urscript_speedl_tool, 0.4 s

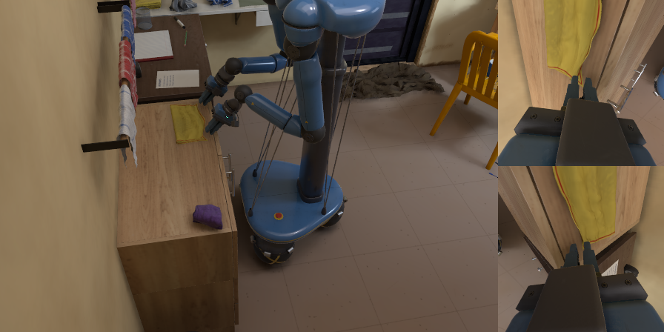R -199 1287 1710, -63 77 -11, -75 -64 -14, 13. L -156 1287 1508, -64 76 -11, 75 65 13, 13. Base. Camera 2124, 1 71 71, 100 -1 0

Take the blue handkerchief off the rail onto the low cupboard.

speedl(in_tool([-0.005, 0.045, -0.073, 0.00, 0.00, 0.00]), a=5) # right
rq_move(219) # right
speedl(in_tool([-0.004, -0.043, -0.073, 0.00, 0.00, 0.00]), a=5) # left
rq_move(221) # left
set_base([0.000, 0.000, 0.000])
